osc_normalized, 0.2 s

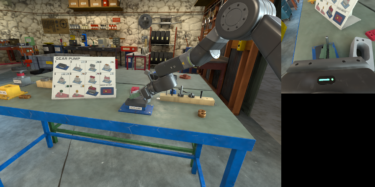R 540 634 67, 9 86 -50, 99 -10 1, 7. Base. Camera -157 395 367, 90 25 -36, 27 -96 2

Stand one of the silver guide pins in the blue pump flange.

[0.002, 0.002, 0.022, 0.004, 0.010, 0.000, 0.61, 0.000, 0.000, 0.000]
